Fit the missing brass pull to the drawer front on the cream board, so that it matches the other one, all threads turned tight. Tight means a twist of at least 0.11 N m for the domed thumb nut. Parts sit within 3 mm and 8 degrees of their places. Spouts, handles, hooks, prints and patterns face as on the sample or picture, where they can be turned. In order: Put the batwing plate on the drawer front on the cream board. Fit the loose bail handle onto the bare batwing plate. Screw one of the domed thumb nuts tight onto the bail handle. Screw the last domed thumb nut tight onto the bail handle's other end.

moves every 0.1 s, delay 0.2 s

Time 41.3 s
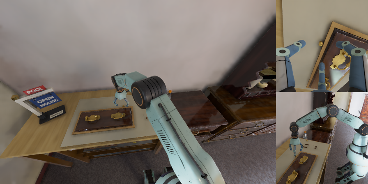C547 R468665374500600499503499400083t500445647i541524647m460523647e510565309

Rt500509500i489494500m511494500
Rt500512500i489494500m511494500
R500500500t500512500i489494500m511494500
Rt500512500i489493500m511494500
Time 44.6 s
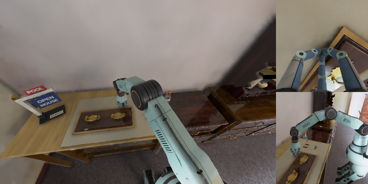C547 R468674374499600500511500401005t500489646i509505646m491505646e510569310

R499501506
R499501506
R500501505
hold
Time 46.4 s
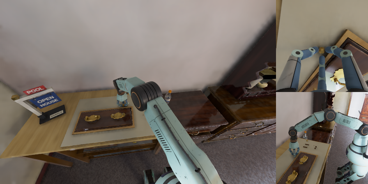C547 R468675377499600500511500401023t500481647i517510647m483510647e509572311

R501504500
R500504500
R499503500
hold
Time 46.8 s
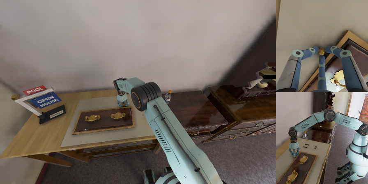C547 R468676377499600500511500401023t500481647i517510647m483510647e509573312

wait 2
Rt500506500i495497500m505497500
hold
Rt500506500i495497500m505497500
Rt500501499i498499499m502499499
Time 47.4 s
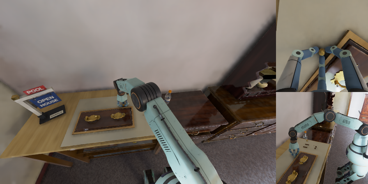C547 R468676377499600500511500401018t500484647i515508647m485509647e509573312

Rt500504498i494497497m506497497
Rt500508496i490495494m510494494
Rt500510495i488493493m512493493
hold
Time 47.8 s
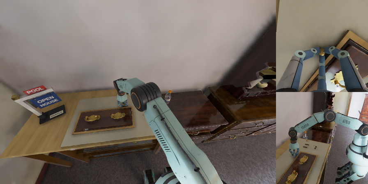C547 R468676377499600500511500401014t500485647i513507647m486508647e509573312

hold
Rt500508496
hold
hold
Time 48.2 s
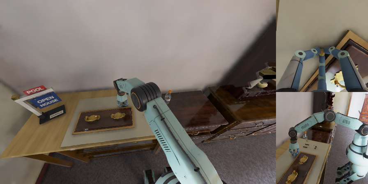C547 R468676377499600500511500401012t500487646i512507646m487507647e509573312

R500493500500498500500
R500485499500496500500
R499475497500494500500
R496468492500492500500
R487469478500492499500
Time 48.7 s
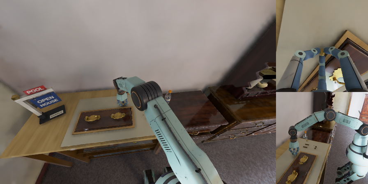C547 R467670377499600500517500401012t500486646i512507646m487507646e510569310

R478476463499492499500
R472486453499491500500
R470496451500491500500
R474501457500492500500
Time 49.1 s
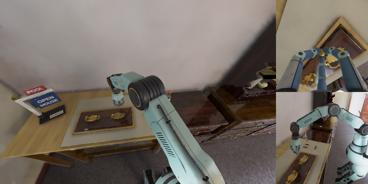C547 R461660365500600500528500404012t500486646i512507646m487507646e508560305

R479503465499492500500
R486506477499493500500
R492508487500495500500
R496506494
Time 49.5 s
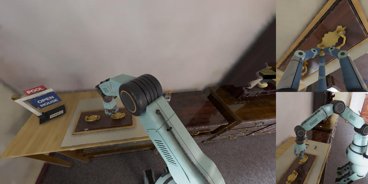C547 R449661347500600500541500409012t500486646i512507646m487507646e502552295

hold
hold
hold
R502503503499495500500
R504507505500490500500
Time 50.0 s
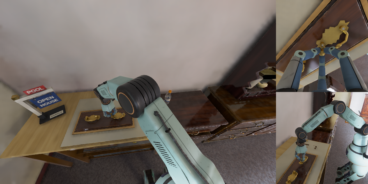C547 R448663345500600500543500409012t500486646i512507646m487507646e502553295

R504508504500488500500
R502506502500488501500
R500504501500493501500
R500501501
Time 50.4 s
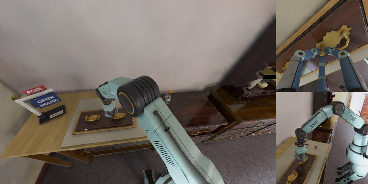C547 R450665347500600500553499415012t500486646i512507646m487507646e502554296

hold
hold
hold
R500501499
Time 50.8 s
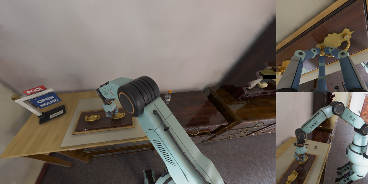C547 R450666347500600500558500419012t500486646i512507646m487507646e502555296

R500502499
R500503500
R500504500
R500500500
hold
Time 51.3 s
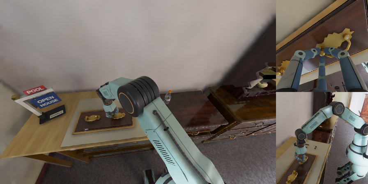C547 R450667347499600500558500419012t500487646i512507646m487507646e502555297

hold
hold
hold
hold
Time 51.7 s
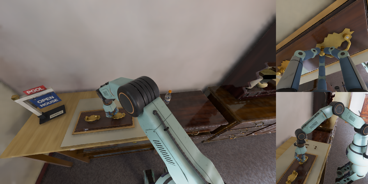C547 R450666347500600500558500419012t500486646i512507646m487507646e502555296

R500500499i490493495m511493494
R500500498
R500501499
R501501500
hold
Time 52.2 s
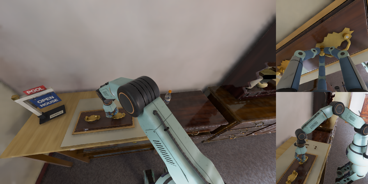C547 R450666346500600500558500419012t500486646i512507646m487507646e502555296

R501501501
hold
R501501502
R500501502
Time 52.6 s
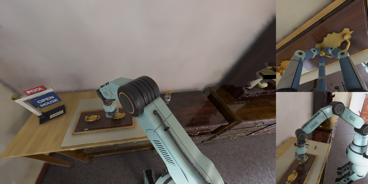C547 R450667347500600500558500419012t500486646i512507646m487507646e502555296

R499500501
R498500501
hold
R498500500i489494494m510492494
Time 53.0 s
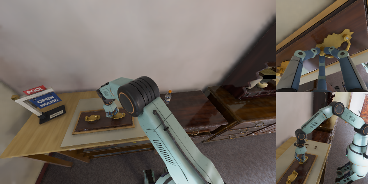C547 R450667347500600499558500419012t500486646i513507647m487507646e502555297

R498500499
R498500499
R498500499
R499500498
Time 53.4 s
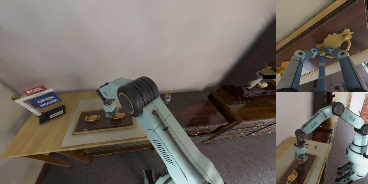C547 R449667347500600499558500419012t500486646i513507647m487507646e501556297

hold
R500500499
R500500500
hold
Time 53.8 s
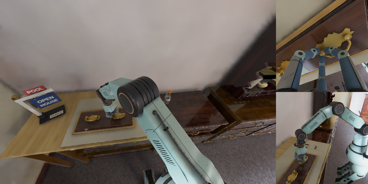C547 R450667347500600500558500419012t500486646i513507647m488507646e501555296

hold
R500500500
R500501500
R500503500
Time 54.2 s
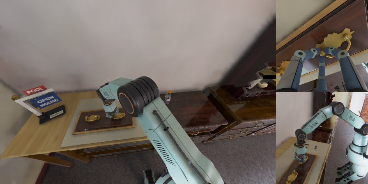C547 R450667347500600500558500419012t500486646i513507647m487507646e501555296

R500504500
R500503500
R500500500
hold
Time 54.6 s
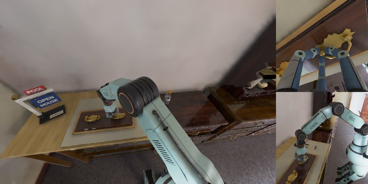C547 R450668347500600500558500419012t500486646i512507646m487507646e501556297

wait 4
R500500500500523499500
R500500500500547499500m508493495
R500500500500555500500t500508497i490495495m508493496
R500500500500555500500i491495495m508494496
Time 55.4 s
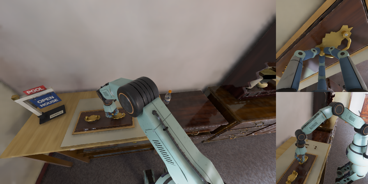C547 R450668347500600499527499404012t500486646i512507646m487507646e501556297

R500500500500556499500t500507497m508494496
R499500500500556499500
R499500500500555499500m508494496
R500500500500555499500i492495496
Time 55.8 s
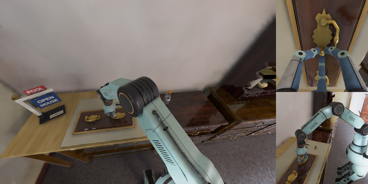C547 R450668347500600499446499416012t500486647i512507646m487507646e501556297

R500500500501556500500m507495496
R500500500501556500500
R500500501500556500500
R500500501499555499500
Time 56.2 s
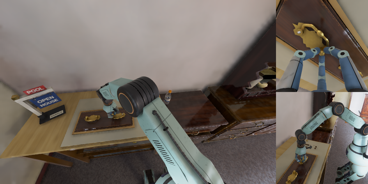C547 R450668347500600500401500484013t500486647i513506646m487507647e501555297

R500500500500556499500
R500500500500555500500
R500500500500555500500
R500500500500555500500
